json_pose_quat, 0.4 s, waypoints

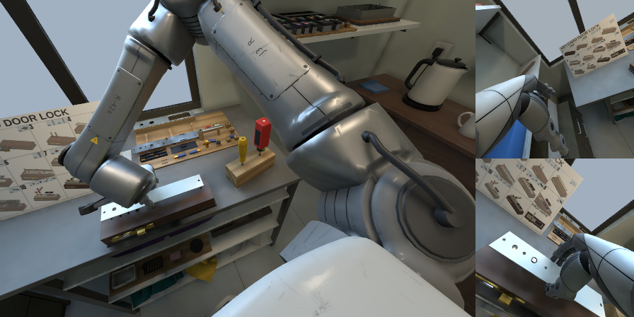R 521 -36 103, 2 -3 -100, 97 -25 3, 45, tips 14 20 134, 26 80 135, 7 81 135, -11 46 60. L 405 514 386, 0 0 -100, -100 0 0, 104, tips 9 10 133, 25 -112 135, 7 -113 135, -11 -113 131. Base. Head -39 46. Camera 117 -48 582, 54 -44 -72, -63 -78 0
{"right": {"position": [0.521, -0.036, 0.103], "rotation": [0.018, 0.792, 0.611, 0.001], "gripper": 0.045, "thumb": [0.014, 0.020, 0.134], "index": [0.026, 0.080, 0.135], "middle": [0.007, 0.081, 0.135], "ring": [-0.011, 0.046, 0.060]}, "left": {"position": [0.405, 0.514, 0.386], "rotation": [0.001, 0.707, -0.707, 0.000], "gripper": 0.104, "thumb": [0.009, 0.010, 0.133], "index": [0.025, -0.112, 0.135], "middle": [0.007, -0.113, 0.135], "ring": [-0.011, -0.113, 0.131]}, "base": [0.000, 0.000, 0.000], "head": [-0.678, 0.800]}

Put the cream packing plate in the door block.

{"right": {"position": [0.521, -0.036, 0.082], "rotation": [0.008, 0.795, 0.607, 0.008], "gripper": 0.031, "thumb": [0.014, 0.041, 0.129], "index": [0.025, 0.070, 0.134], "middle": [0.006, 0.070, 0.133]}, "left": {"position": [0.405, 0.514, 0.387]}}
